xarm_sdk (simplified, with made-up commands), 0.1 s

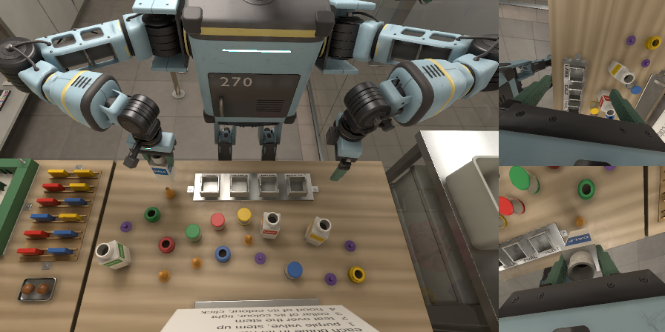R 285 -273 175, 0 -1 -100, -11 -99 1, 50. L 318 214 255, 0 1 -100, 99 -12 0, 110. Base. Camera 678 -50 863, -48 5 -88, 2 100 4
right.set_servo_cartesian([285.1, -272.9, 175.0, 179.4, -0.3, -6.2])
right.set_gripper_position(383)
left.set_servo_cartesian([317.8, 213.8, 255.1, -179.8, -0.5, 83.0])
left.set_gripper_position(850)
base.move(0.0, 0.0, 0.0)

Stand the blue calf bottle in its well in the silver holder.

right.set_servo_cartesian([287.7, -221.0, 174.0, 179.9, -0.3, -5.2])
right.set_gripper_position(340)
left.set_servo_cartesian([317.9, 213.8, 254.9, -179.8, -0.4, 83.0])
